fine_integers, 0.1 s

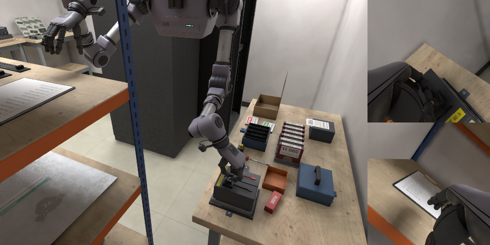R 536 -223 543, 26 -1 -97, 97 5 26, 96, tips 15 -12 123, 26 105 124, 5 106 125, -16 106 122, -40 102 103. L 485 393 116, 0 0 -100, -19 -98 0, 0, tips 15 -36 108, 21 -54 110, 5 -43 71, -11 -40 63, -27 -37 57. Base. Camera 1145 476 755, -79 -33 -52, -39 92 0
53585,-22343,54274,20184,21276,2487,9600,1501,-1204,12307,2592,10542,12444,500,10633,12532,-1610,10618,12174,-3972,10202,10319,48474,39274,11623,-31264,2977,49,0,1503,-3630,10834,2146,-5376,10971,500,-4324,7085,-1138,-4024,6307,-2705,-3740,5688,0,0,0

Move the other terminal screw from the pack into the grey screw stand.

53593,-22365,54291,20182,21274,2486,9600,1499,-1201,12307,2592,10539,12445,500,10631,12533,-1610,10615,12175,-3972,10200,10320,48490,39163,11527,-31339,-2102,57,0,1704,-4626,10334,2046,-4333,10376,500,-4324,6865,-1137,-4026,6075,-2705,-3739,5495,-8,0,0
